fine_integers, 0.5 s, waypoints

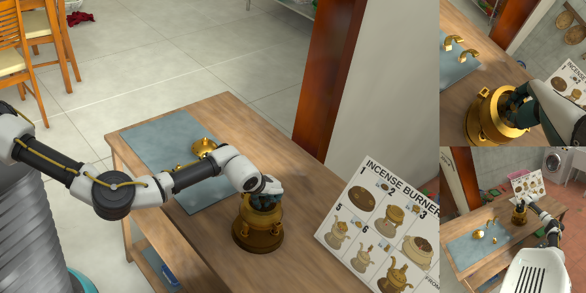R 423 -726 134, 3 -1 -100, 95 -30 4, 7, tips 15 35 124, 24 57 125, 6 57 125, -10 43 56, -22 42 51. Base. Camera -429 -1053 1088, 67 38 -64, 52 -85 5
42333,-72592,13448,25087,18422,343,665,1455,3524,12377,2440,5716,12517,569,5662,12482,-990,4318,5598,-2196,4218,5081,0,0,0

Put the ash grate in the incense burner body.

42316,-72530,13434,25104,18426,222,1648,1459,2926,12396,2442,6331,12537,569,6240,12491,-1007,4301,5587,-2161,4219,5071,2,19,1
